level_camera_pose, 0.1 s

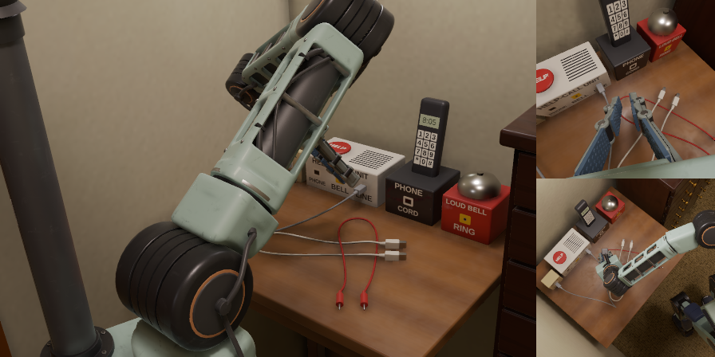R 104 586 1138, 57 79 20, 49 -14 -86, 18. Camera 707, -3 46 89, 100 7 0
R526646535557579520549486414018

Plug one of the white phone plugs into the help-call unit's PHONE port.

R527647531562578506535479409018
